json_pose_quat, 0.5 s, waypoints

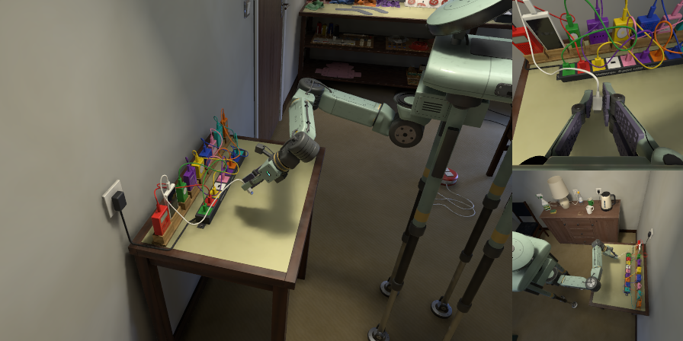R 645 402 114, 69 7 -72, 4 -100 -6, 16. Base. Camera 200 1275 872, 35 -73 -58, -90 -43 0
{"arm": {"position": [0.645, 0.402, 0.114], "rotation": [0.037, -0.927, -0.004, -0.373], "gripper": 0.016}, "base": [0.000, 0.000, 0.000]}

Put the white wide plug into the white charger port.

{"arm": {"position": [0.665, 0.356, 0.152], "rotation": [0.054, -0.798, -0.053, -0.598], "gripper": 0.000}}
